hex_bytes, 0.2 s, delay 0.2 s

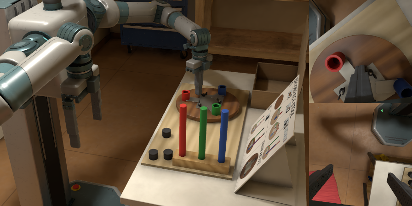R -196 614 937, 0 100 0, 30 -1 95, 128. L 180 880 1628, 0 100 0, 70 0 72, 0. Base. Camera 944, -1 50 87, 100 2 0

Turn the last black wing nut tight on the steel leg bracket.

7FC80480080080080000073F8EA800800800800FFF800800800
